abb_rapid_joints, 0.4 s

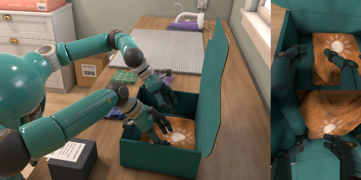R joints 136 61 -85 97 72 -61 -21, 694 -61 849, 62 22 -75, -15 97 16, 39, tips 0 -29 145, 12 27 147, -12 27 147. L joints 129 62 -73 99 -115 75 -21, 693 104 854, 65 -8 -76, -4 -100 7, 39, tips 0 29 145, 12 -27 146, -12 -28 147. Torso joints 231. Base. Camera 728 -644 1382, -20 83 -53, 97 23 0
T_ROB_R: MoveAbsJ [135.7,61.0,-84.7,97.1,72.3,-61.2,-21.3], vmax, fine, tool0;
T_ROB_R: g_MoveTo 38.9;
T_ROB_R: Set_thumb [0.0,-29.0,145.3];
T_ROB_R: Set_index [11.5,27.0,146.6];
T_ROB_R: Set_middle [-11.5,27.1,146.6];
T_ROB_L: MoveAbsJ [128.6,61.8,-73.3,98.7,-114.6,75.4,-21.3], vmax, fine, tool0;
T_ROB_L: g_MoveTo 38.8;
T_ROB_L: Set_thumb [0.0,28.7,145.3];
T_ROB_L: Set_index [11.5,-27.0,146.2];
T_ROB_L: Set_middle [-11.5,-27.5,146.6];
Set_torso [231.3];
Set_base [0.0,0.0,0.0];

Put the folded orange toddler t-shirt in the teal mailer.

T_ROB_R: MoveAbsJ [134.9,62.0,-84.8,97.9,70.7,-60.1,-20.9], vmax, fine, tool0;
T_ROB_R: g_MoveTo 44.3;
T_ROB_R: Set_thumb [0.0,-34.1,146.3];
T_ROB_R: Set_index [11.5,26.8,146.7];
T_ROB_R: Set_middle [-11.5,26.9,146.7];
T_ROB_L: MoveAbsJ [128.0,62.3,-73.3,99.0,-115.4,74.8,-21.4], vmax, fine, tool0;
T_ROB_L: g_MoveTo 43.8;
T_ROB_L: Set_thumb [0.0,29.2,145.3];
T_ROB_L: Set_index [11.5,-26.9,146.2];
T_ROB_L: Set_middle [-11.5,-36.7,145.9];
Set_base [0.0,0.1,0.0];
